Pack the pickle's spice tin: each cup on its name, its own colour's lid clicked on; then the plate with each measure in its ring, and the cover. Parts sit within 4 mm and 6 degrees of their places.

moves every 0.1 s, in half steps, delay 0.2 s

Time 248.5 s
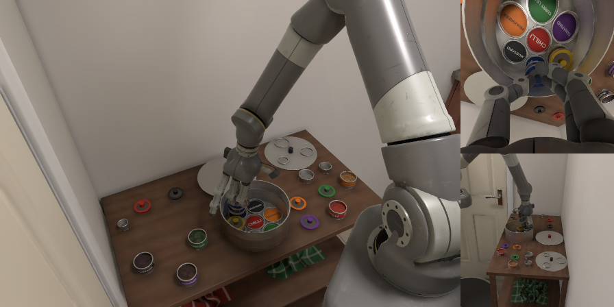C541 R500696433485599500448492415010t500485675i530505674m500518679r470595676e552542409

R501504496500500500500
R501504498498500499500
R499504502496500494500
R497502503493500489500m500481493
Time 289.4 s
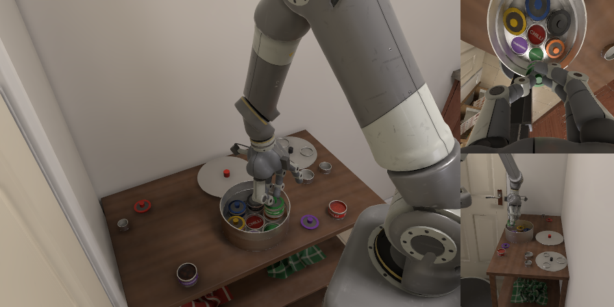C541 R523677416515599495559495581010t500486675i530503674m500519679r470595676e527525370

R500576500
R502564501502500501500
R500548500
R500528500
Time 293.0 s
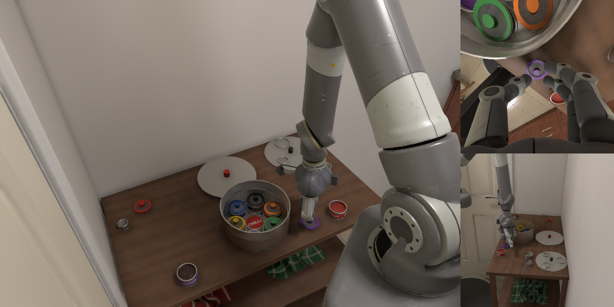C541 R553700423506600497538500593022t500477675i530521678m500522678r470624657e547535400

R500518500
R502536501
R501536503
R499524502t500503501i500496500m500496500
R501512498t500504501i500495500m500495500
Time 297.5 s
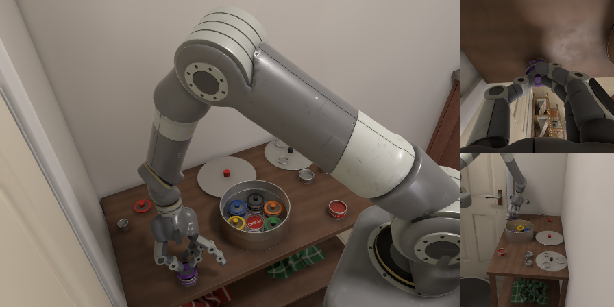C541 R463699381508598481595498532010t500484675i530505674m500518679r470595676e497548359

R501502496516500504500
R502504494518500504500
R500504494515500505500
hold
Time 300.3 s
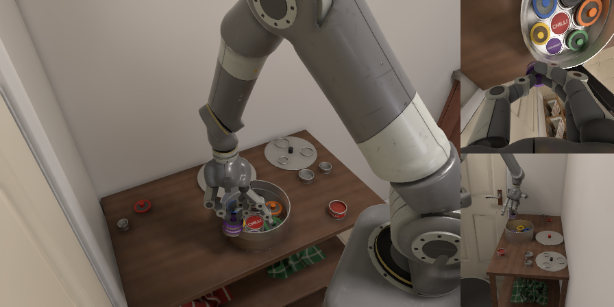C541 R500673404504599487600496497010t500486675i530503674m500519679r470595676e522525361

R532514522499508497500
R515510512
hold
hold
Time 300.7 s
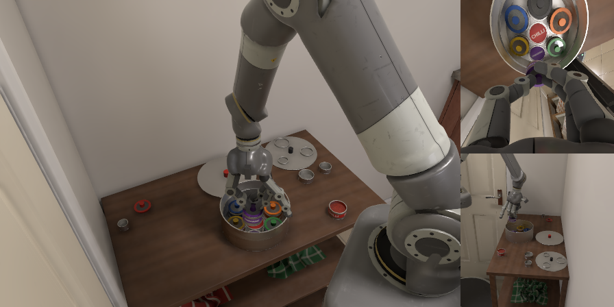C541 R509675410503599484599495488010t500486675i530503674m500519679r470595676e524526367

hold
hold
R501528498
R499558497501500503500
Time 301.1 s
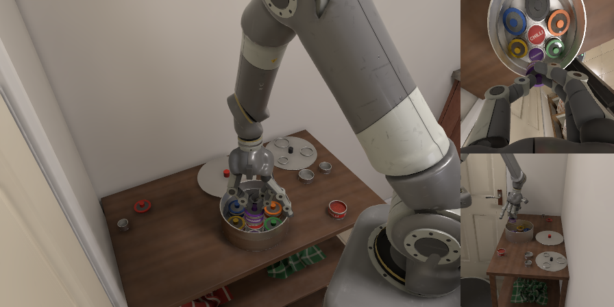C541 R509675410503599485599495489010t500486675i530503674m500519679r470595676e524526367

R498574499
R502576501
R502566501
R500548500
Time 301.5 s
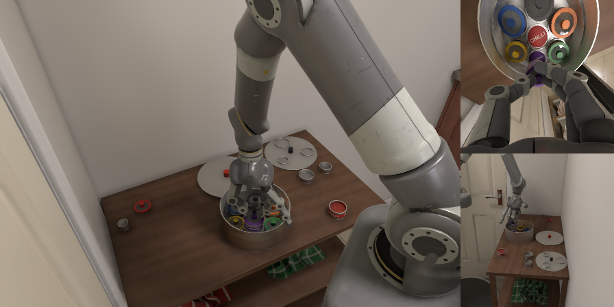C541 R509690410503599485599496489010t500486675i530503674m500519679r470595676e517534375

R500526500
R499510502
R501504503
R501502503504500501500
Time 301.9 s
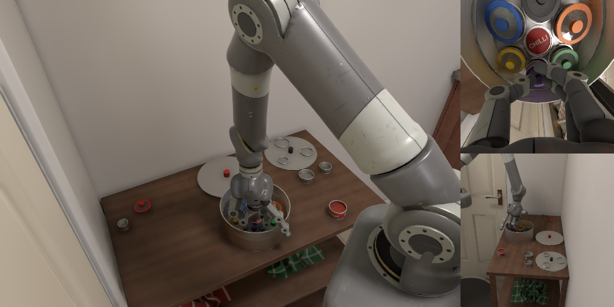C541 R509697410502599485599496489010t500486675i530503674m500519679r470595676e515539380

R499502497508500501500
R498502493511500500500
R499506491513500498500
R498510493511502498500t500511496m500481493
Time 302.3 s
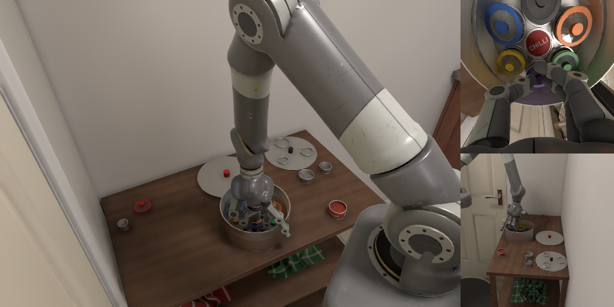C541 R509698410502599489599497489010t500486675i530503674m500519679r470595676e514539378

hold
R498508499503500499500
Rt500508497m500479492
hold
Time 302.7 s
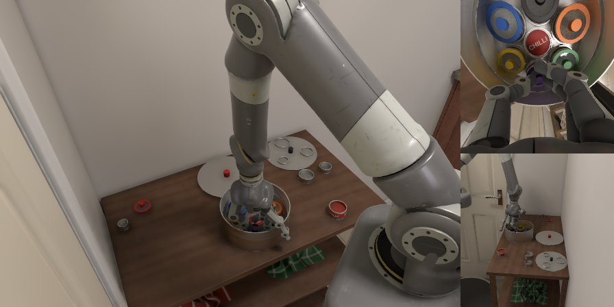C541 R509698409503600496599497488010t500488674i530503674m500521680r470595676e514538376

R500506500498500499500
R499496502494500500500
R500484506489500500500
R500478506487500502500
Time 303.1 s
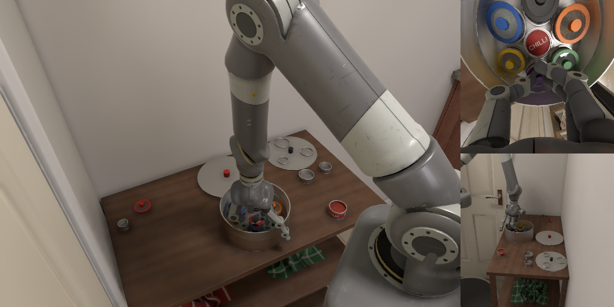C541 R509698409502600495599497488010t500487675i530503674m500520680r470595676e514538376

R501478504487500502500
R501488503491500501500
hold
hold
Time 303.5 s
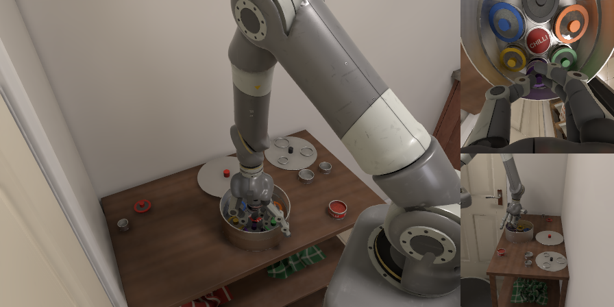C541 R509694410501599486599497488010t500486675i530503674m500519679r470595676e516537377

hold
R498504499499498491500
R496510499497498484500
R494514498498500487500
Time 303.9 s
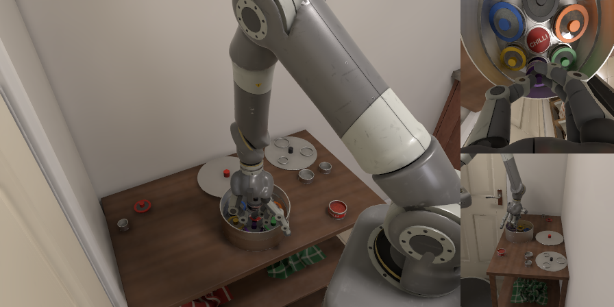C541 R509694410502599485599496488010t500486675i530503674m500519679r470595676e514538377

R498514499
R502510501
R502506501
R499504502502500501500
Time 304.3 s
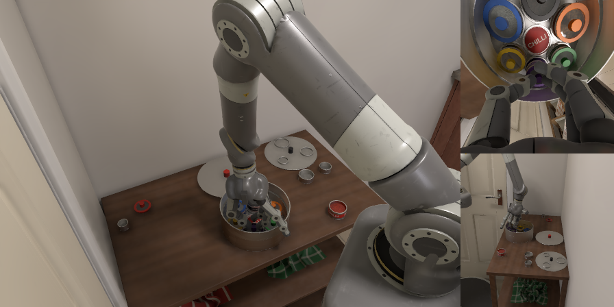C541 R509697410510598484599488489010t500486675i530503674m500519679r470595676e509542375

R499502502504500501500
R501502498506500500500
R500504494511500498500
R499506491513500498500
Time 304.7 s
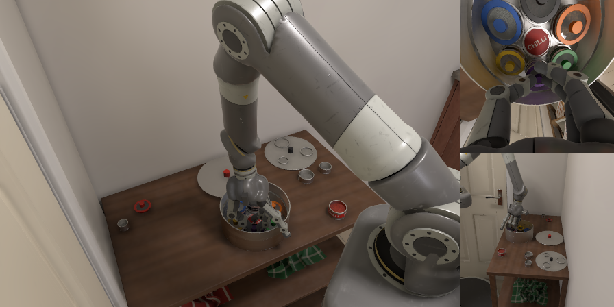C541 R509698410509599486599489489010t500486675i530503674m500519679r470595676e509542375

R499508491511498498500
hold
R500502500502500501500
hold
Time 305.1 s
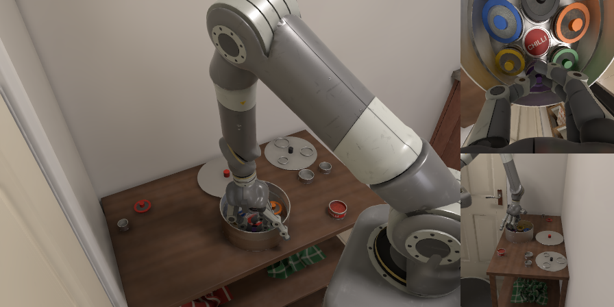C541 R509699409511599495599489488010t500486675i530503674m500519679r470595676e507541370

hold
Rt500508497m500484494
R500502500500502500500t500503499m500494498
R504502499498502506500t500499500i500501500m500501500
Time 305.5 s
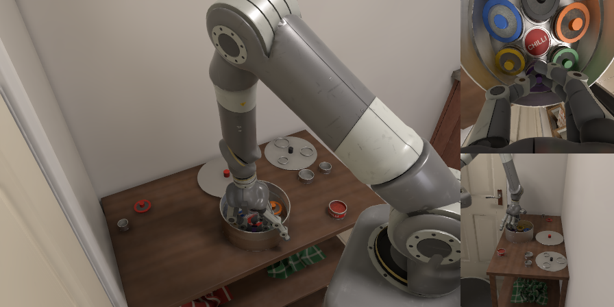C541 R509699409510599495599489488010t500486675i530503674m500520679r470595676e507541371

R508496501498500512500t500498500i500502500m500502500
R508482501499500510500t500496500i500504500m500503500
R504464501t500495500i500505501m500504500
R500450500t500493500i500512502m500502499r500514492
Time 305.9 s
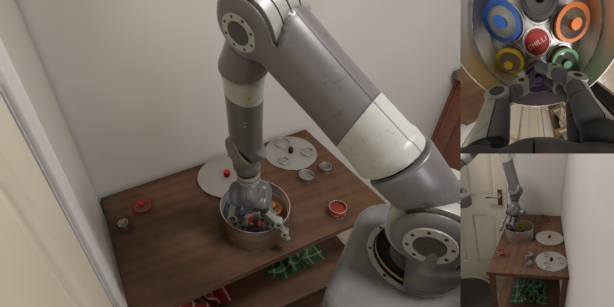C541 R510698409504600494599495488014t500484675i530504674m500522680r470595676e513538374

R499444497i500512503m500499499r500517491
R500448500i500511503m500497499r500520488
R502456501r500516489
R500476500i500504501r500512490
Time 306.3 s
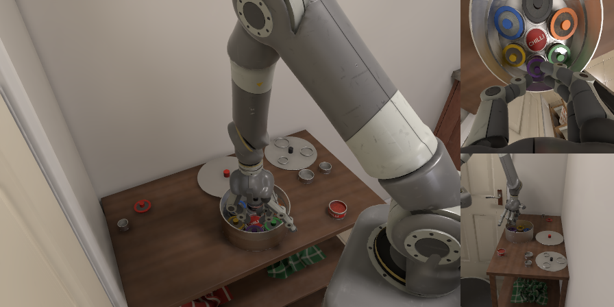C541 R510686409504600494599496487021t500478675i530517677m500523679r470611667e517530367

hold
Rr500504496
Rr500503498
Rt500499501i500501500
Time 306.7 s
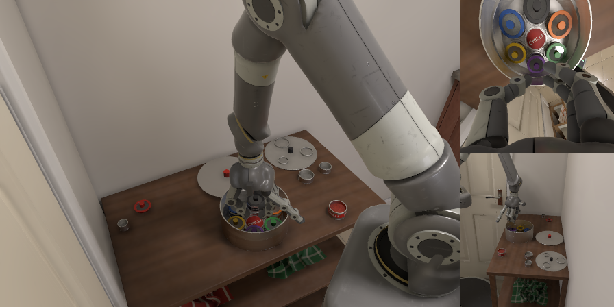C541 R510683409504600494599495488021t500477675i530520678m500522679r470623658e519529365

Rt500490505i500510504m500509503r500496504
Rt500467508i500531506m500527505r500484512
Rt500445503i500554503m500551503r500478515
Rt500445498i500554498m500549500r500473516
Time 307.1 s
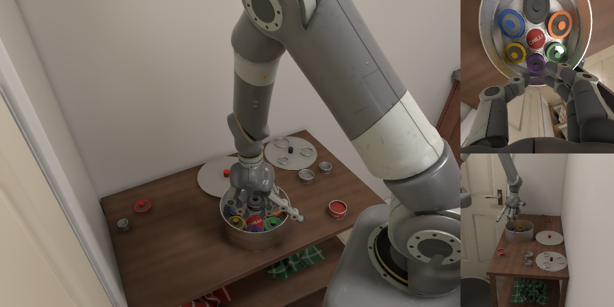C541 R510683409504600494599495487056t500459682i530540683m500539683r470615665e519529365

Rt500457493i500536495m500538495r500480511
Rt500477493i500520494m500523494
Rt500489496i500509497m500513496
hold
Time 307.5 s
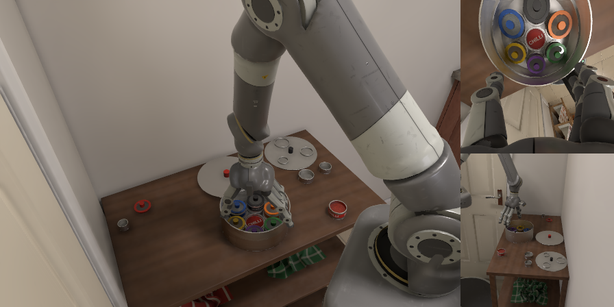C541 R510683409504600494599495487149t500412678i530585680m500584680r470593678e519529365

R497498501t500502499i500497500m500497500r500495500
R485492505t500511500i500488500m500488500r500487500
R470488513t500510499
R453492519502500501500t500509499i500490499m500490499r500490499
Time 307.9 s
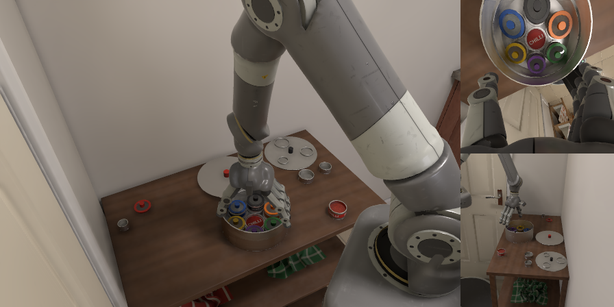C541 R508682409504600494599495487147t500413677i530584679m500584679r470585679e518529364

R436496524t500507499i500490499m500490499r500490499e480516501
R424500528t500507500i500489500m500489500r500489500e473524505
R418502534501500503500t500507500i500488500m500489500r500489500e465530502
R418504534t500507499i500488500m500488500r500488500e463534504
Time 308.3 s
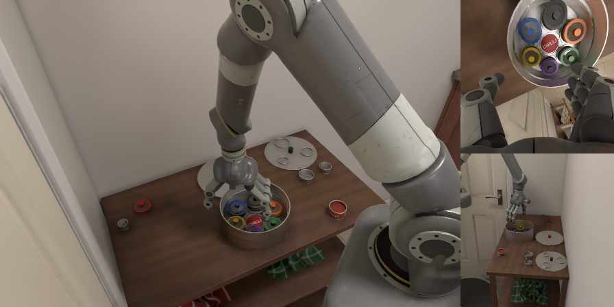C541 R493681415504600495599496487120t500424676i530568678m500568678r470569678e513532364

R416504532503500503500t500508499i500488500m500489500r500489500e464536504
R416508532t500508500i500488500m500488500r500488500e464538506
R418510534t500509500i500488500m500488500r500488500e465542509
R418512534504500501500t500510500i500488500m500488500r500488500e466546511
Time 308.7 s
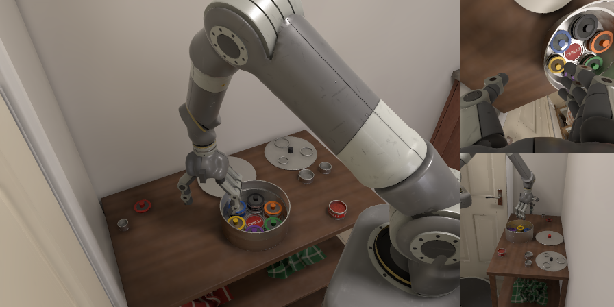C541 R476682422503600496599497487101t500432676i530555678m500556678r470556678e505541365

R418512534t500511500i500488500m500488500r500488500e466548511
R418512532t500511500i500488500m500488500r500488500
R418516532503500503500t500511500i500488500m500488500r500488500
R418520532t500511500i500488500m500488500r500488500
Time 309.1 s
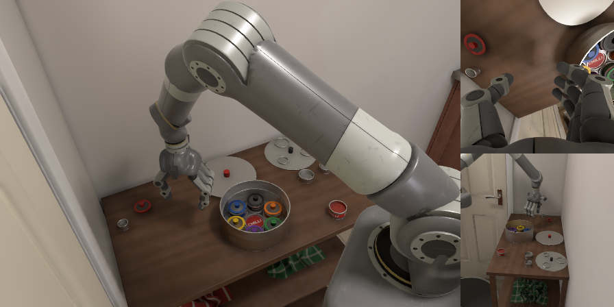C541 R458685429503600497599497487075t500443676i530541678m500541678r470542678e497552367

R420520533t500512500i500488500m500488500r500488500
R420524533503498503500t500512500i500488500m500488500r500488500
R423526532t500512500i500495500m500495500r500494500
R430528528t500512500i500495500m500495500r500494500
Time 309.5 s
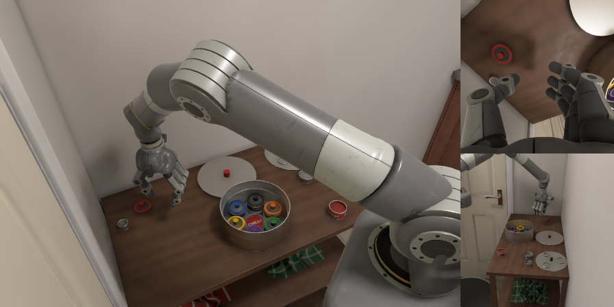C541 R440690436502600499599498488047t500456676i530526678m500527678r470527678e490567372

R437528526t500513500m500497500
R448528522502500505500t500513500
R460526517t500502499i500498499m500497499r500498499
R472520513t500505498i500496499m500496499r500496499
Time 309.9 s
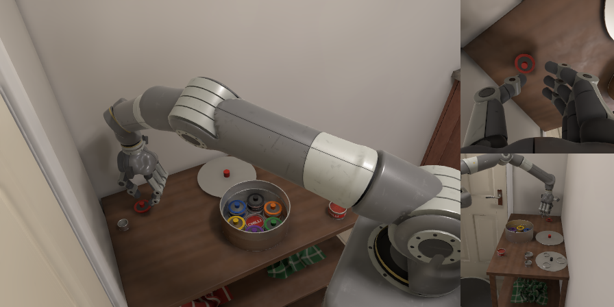C541 R426696442501600499599499488028t500470676i530522678m500522678r470522678e487585378

R480516510t500503500i500499500m500499500r500499500
R490508505t500508498i500497499m500498499r500497499
R497502501t500512497i500496499m500496499r500496499
Rt500501500i500502500m500502500r500502500
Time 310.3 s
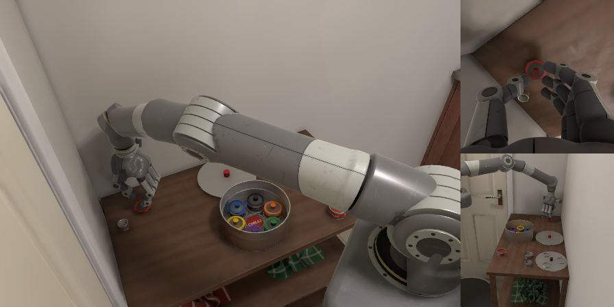C541 R421700444500600500599500488019t500476675i530519677m500519677r470519677e487593381

R500500500t500498502m500503501
R500504500t500496502r500504501
R500520500
R502534501
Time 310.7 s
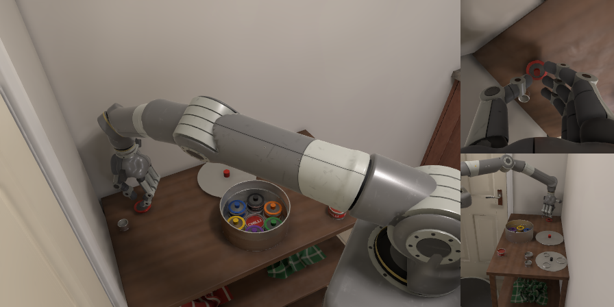C541 R421700444500600500599500488020t500477676i530521678m500521678r470521678e487593381

R501534503
R499524502t500504500i500497500m500496500r500496500
R500512500i500496500m500495500r500495500
R500504500t500504500m500495500
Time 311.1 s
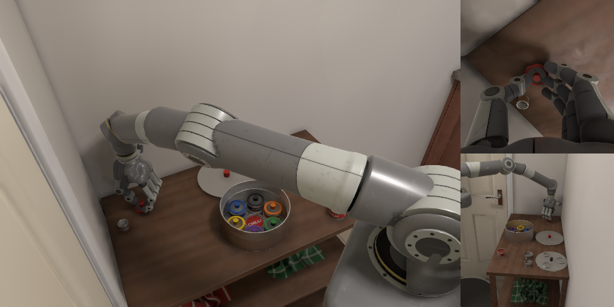C541 R421707444500600500599500488020t500477676i530521678m500521678r470521678e487598382

Rt500504500i500496500m500495500r500495500
Rt500499500i500496500m500499500
Rt500501500i500501501r500501500
Rt500505498i500500499m500497499r500499499
Rt500511496i500497498m500494498r500496498
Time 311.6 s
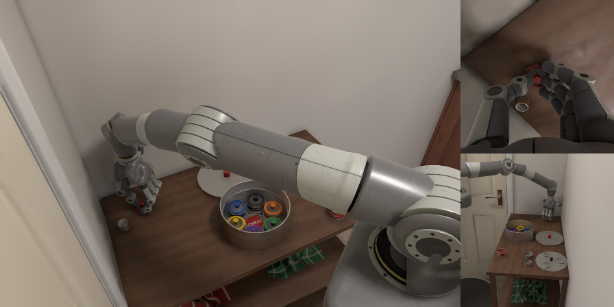C541 R421707444500600500599500488013t500480676i530516678m500517678r470515678e487598382

R500498500t500514495i500494498m500492497r500494498
R503484499m500491497
R509464499m500489496r500496499
R533446497500502500500i500498499m500486495
R563438495
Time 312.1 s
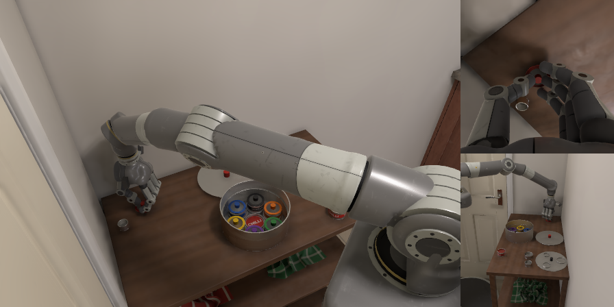C541 R421705444500600500599500488010t500485675i530511676m500519679r470510676e487594381

R587440493498504499500
R601450492496504499500i500499500r500499500
R612460491494504498500
R618464491
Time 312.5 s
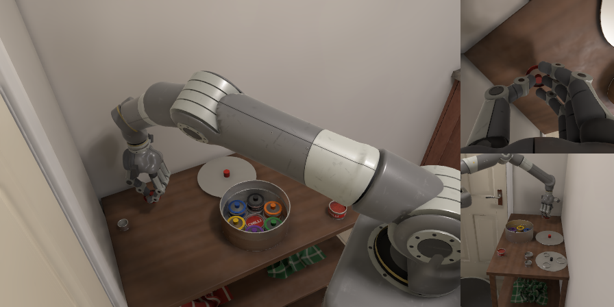C541 R436692443499600499599501486010t500485675i530510675m500519679r470508676e491570376

R620470492496504499500
R620474490496504499500
R622480491495504496500
R624482493495504496500
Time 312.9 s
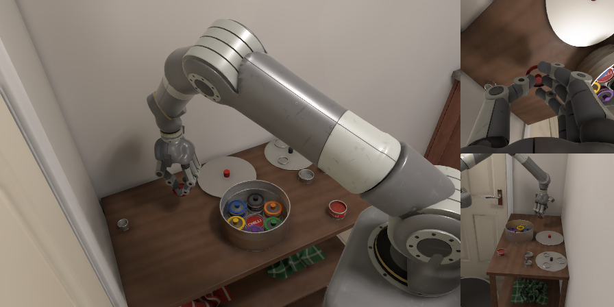C541 R462685441499600497599501483010t500485675i530509675m500519679r470507676e501552375

R624486493496504499500
R624488491496504499500
R622490491496504499500
R622494493496504499500
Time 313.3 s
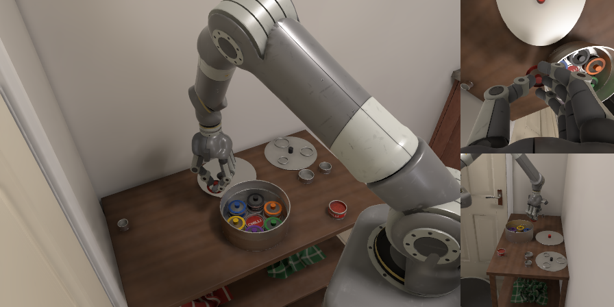C541 R493681438499600494598500480010t500485675i530509675m500519679r470507676e512540377

R622498493494504498500
R622500491494504498500e556476527
R622504491496504499500
R622506491496504499500m500485495
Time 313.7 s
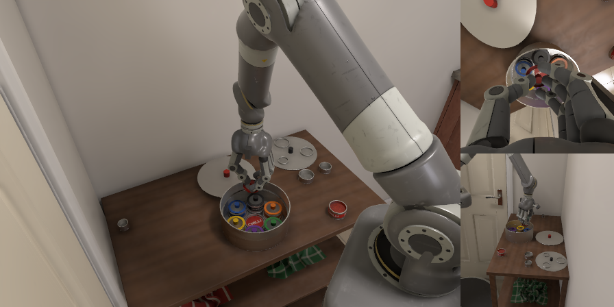C541 R516680437499600491597499477010t500485675i530509675m500519679r470507676e524533382

R620510492496504499500
R620516492496504499500
R620522492496504499500
R616528491497504501500
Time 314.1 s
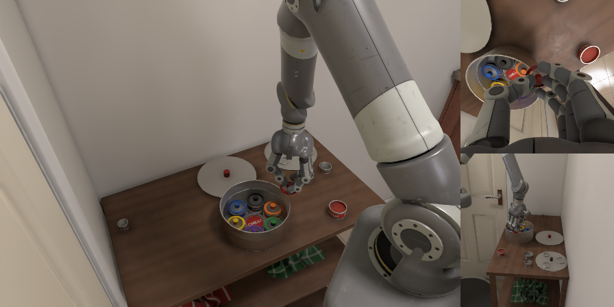C541 R543682435499599489597498474010t500485675i530509675m500519679r470507676e536531389

R601532492497504501500
R583534494
R561530496499502497500
R542526496
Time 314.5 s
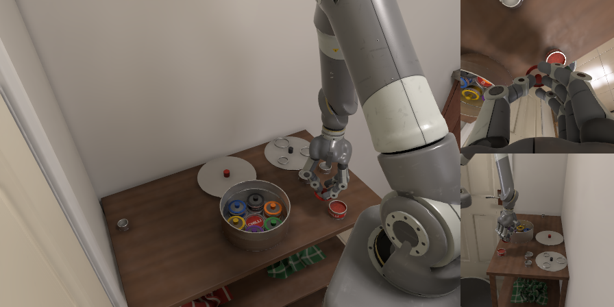C541 R567689433497599487596499472010t500485675i530509675m500519679r470507676e547535400

R523514500
hold
R500500500500500500500t500509497m500484494
hold
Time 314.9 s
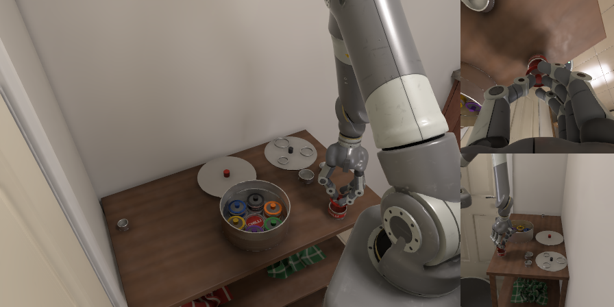C541 R575693432498599486596498471010t500485675i530509675m500519679r470507676e550537404

hold
R499508502
R497518501
R497522501t500508497
